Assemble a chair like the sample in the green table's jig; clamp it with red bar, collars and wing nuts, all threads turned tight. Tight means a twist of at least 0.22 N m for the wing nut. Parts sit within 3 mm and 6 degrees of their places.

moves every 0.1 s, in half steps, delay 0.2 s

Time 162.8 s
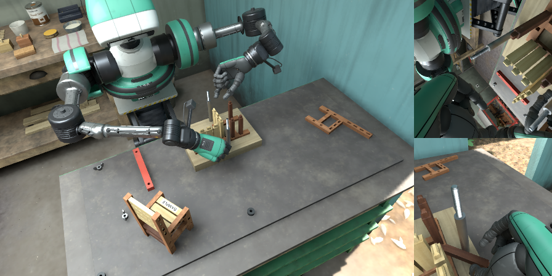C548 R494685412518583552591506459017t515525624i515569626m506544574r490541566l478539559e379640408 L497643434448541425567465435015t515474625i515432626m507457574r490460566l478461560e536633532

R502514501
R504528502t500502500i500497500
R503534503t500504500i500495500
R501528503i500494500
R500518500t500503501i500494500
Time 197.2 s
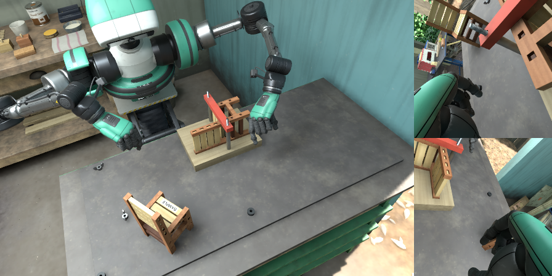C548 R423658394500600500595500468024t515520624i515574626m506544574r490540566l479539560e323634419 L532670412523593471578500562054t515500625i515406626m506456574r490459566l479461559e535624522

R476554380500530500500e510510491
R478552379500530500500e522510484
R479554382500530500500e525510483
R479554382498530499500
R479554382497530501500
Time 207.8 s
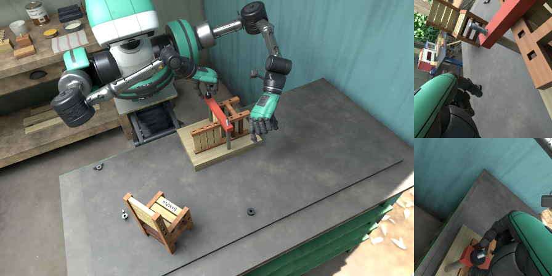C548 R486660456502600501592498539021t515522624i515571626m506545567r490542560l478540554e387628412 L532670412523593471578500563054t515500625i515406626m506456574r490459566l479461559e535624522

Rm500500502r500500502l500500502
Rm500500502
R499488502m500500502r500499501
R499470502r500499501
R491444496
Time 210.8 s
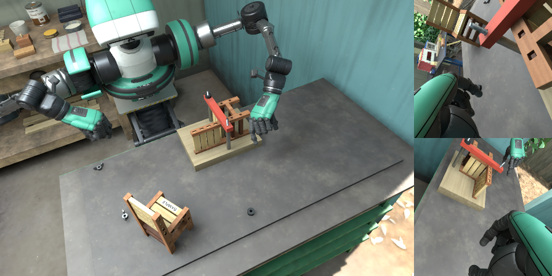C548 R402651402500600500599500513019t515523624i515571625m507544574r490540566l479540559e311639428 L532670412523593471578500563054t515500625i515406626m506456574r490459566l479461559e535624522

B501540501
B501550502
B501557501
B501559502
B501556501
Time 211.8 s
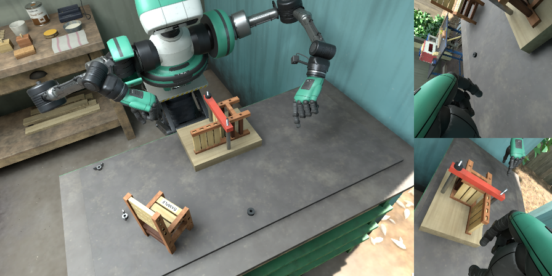C548 R442651418499600499599501513019t515523624i515571625m507544574r490540566l479540559e350639443 L571670429523593471578500563054t515500625i515406626m506456574r490459566l479461559e573624539

hold
hold
hold
hold
R509492495500504500500t500497500i500503500
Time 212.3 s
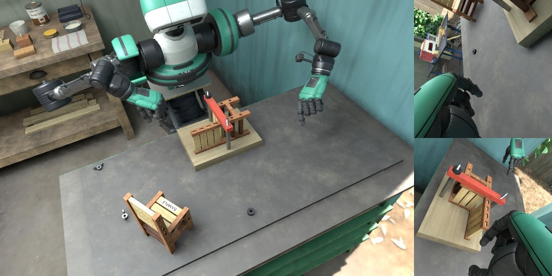C548 R444651419500600500599500514019t515523624i515571625m507544574r490540566l479540559e353639445 L573669430524593471578500563054t515500625i515406626m506456574r490459566l479461559e576624540

R515488485503512499500
R537506466505526498500
R558530449508540497500
R574546437511550496500t500499500
R582552429511556494500
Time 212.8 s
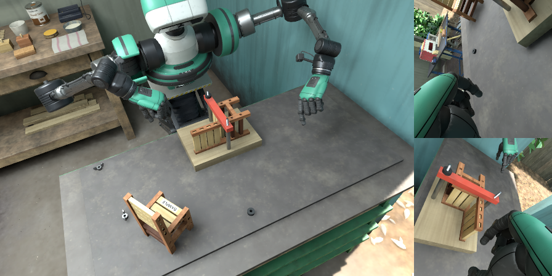C548 R449650416500600501600500505023t515521624i515574625m507544575r490540566l479540559e356639442 L574669431524593471578500563054t515500625i515406626m506456574r490459566l479461559e576624540

R585554426511560494500e551502464
R585554426511560494500e557500464
R587554427510560493500e564500465
R587554427510560491500
R585556426509560491500
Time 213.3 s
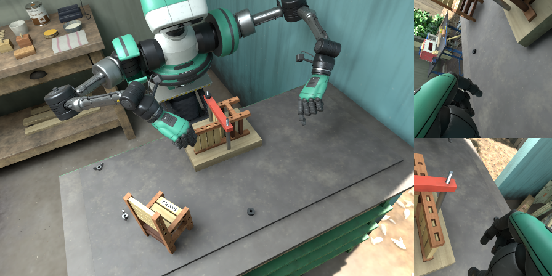C548 R469663399505599511591500458024t515520624i515574625m507544575r490540566l479540559e369640433 L574670430524593471577500563054t515500625i515406626m506456574r490459566l479461559e576624540

R584558428507560490500
R584558428505560489500
R586556429504560486500
R586556429504560486500e599514485
R584556430504560486500e607512491
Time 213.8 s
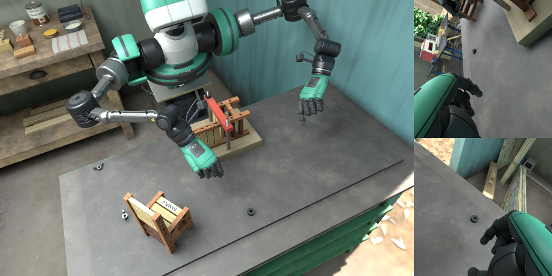C548 R491677381518598513558500418024t515520624i515574625m507544575r490540566l479540559e388643425 L574670430524593471577500563054t515500625i515406626m506456574r490459566l479461559e576624540

R577552436503556488500
R569546443502550490500
R551534459501536492500
R534522473501524494500
R515510485499514497500
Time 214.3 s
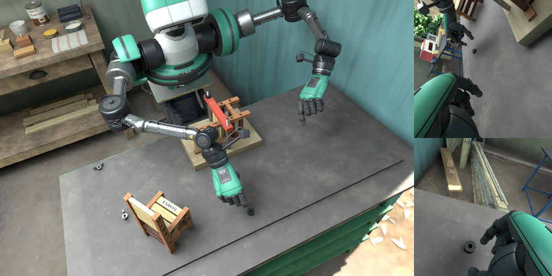C548 R511691364531595504513500401024t515520624i515574625m507544575r490540566l479540559e415647424 L574670430524593471577500563054t515500625i515406626m506456574r490459566l479461559e576624540

hold
R500500500
hold
R500502500
R497510497
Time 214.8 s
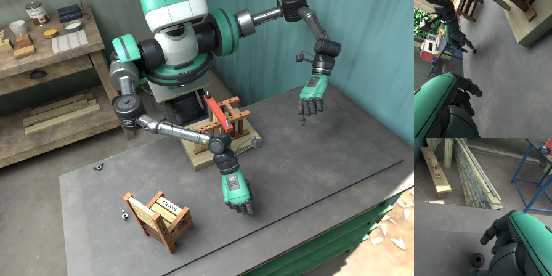C548 R516693360534594500501500400024t515520624i515574625m507544575r490540566l479540559e423648425 L574670430524593471578500563054t515500625i515406626m506456574r490459566l479461559e576624540

R495518496
R495524496
R497524497501500498500t500502500i500498500
R498522499t500504500i500496500
R498518499t500504500
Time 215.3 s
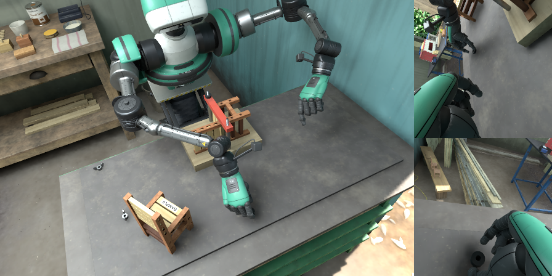C548 R516696359534594500501500400024t515520624i515574625m507544575r490540566l479540559e423650425 L574670430524593471577500563054t515500625i515406626m506456574r490459566l479461559e576624540

R500510500t500504500i500496500
Rt500503500i500496500
Rt500504500
Ri500496500
Rt500504500i500496500
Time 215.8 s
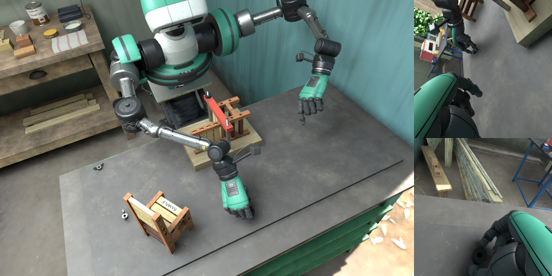C548 R515700359535594501501500400018t515524624i515569625m507544575r490540566l479540559e423652425 L574669431524593471578500563054t515500625i515406626m506456574r490459566l479461559e576624540

Rt500505500
Rt499505500i500496500
R500502500t499505500i500496500
R498486505499498502500t499506499i500496500
R495464515497496501500t499504499i500498499e481478494
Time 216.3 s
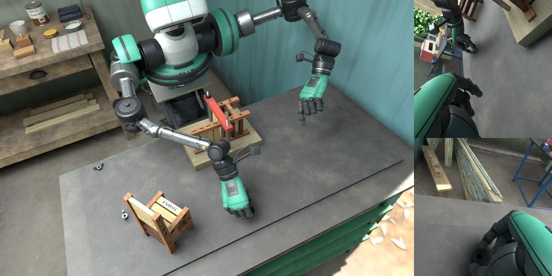C548 R515700359535594501501500400013t516526625i515564625m507544575r490540566l479540559e423652425 L574670431524593471577500563054t515500625i515406626m506456574r490459566l479461559e576624540

R491432540498488499500t501508498i501493498m500500498r500500498l500500499e457466489
R483412563500482500500t502512497i502488496m500500497r500500497l500500497e439460490
R479402578500476500500t502513497i502487496l501500497e436462491
R480400581500476500500i502487496m500500497r500500497e441462496
R481402583500476500500m500500497r500500497l501501498e448462499
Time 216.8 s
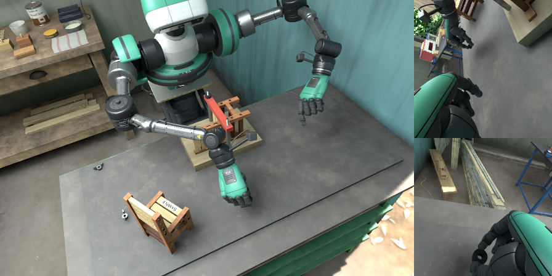C548 R514691364534594502507500400010t515529624i515563625m507544574r490540565l478540559e415646424 L574670430524593471578500563054t515500625i515406626m506456574r490459566l479461559e576624540

R480404585502476501500t500505498m500500497r500500497l500500498e455462502
R478412589502478501500t498494502i498508503m500499504r500500504l500499504
R486444562502486501500t498497502i499505503
R495478526t499499502i499504503
Rt500503501i500499501
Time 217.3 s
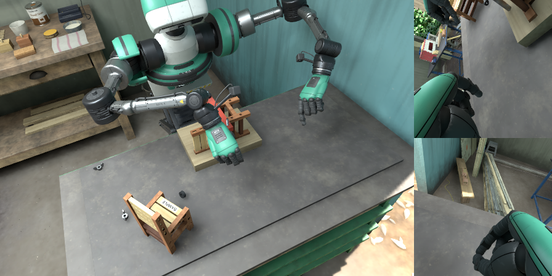C548 R509665388533594509528499404000t516539622i517553623m507544570r490540561l479540556e402637424 L574669430524593471578500563054t515500625i515406626m506456574r490459566l479461559e576624540

R501500498t500504500i500496500
Rt500505500i501495500
Rt500505500i501495500
Rt500503499i500497499
Rt500509497i501490497m500500498r500500498l500500498
